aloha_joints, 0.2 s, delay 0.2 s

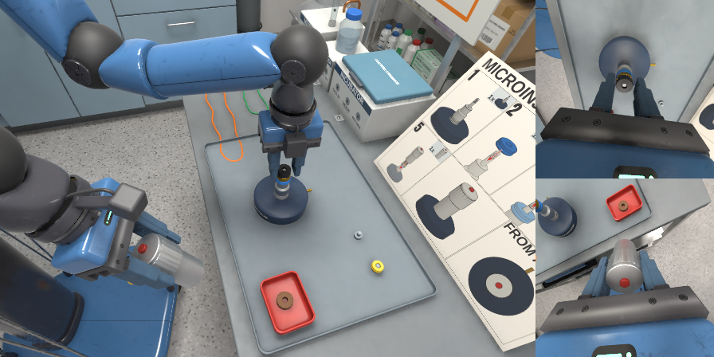R joints -25 -16 136 -12 -92 -160, 402 -116 168, 51 1 -86, 2 -100 0, 46. L joints -15 26 81 0 -107 -65, 572 86 115, 0 0 -100, 98 18 0, 32. Torso joints 785. Camera 521 -291 564, 4 62 -79, 100 -1 4
[-0.257, 0.462, 1.408, 0.000, -1.870, -1.135, 0.34, -0.437, -0.277, 2.380, -0.206, -1.599, -2.788, 0.49, 0.785]

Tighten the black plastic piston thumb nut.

[-0.256, 0.460, 1.410, 0.000, -1.871, -0.809, 0.34, -0.437, -0.278, 2.382, -0.207, -1.600, -2.788, 0.39, 0.785]
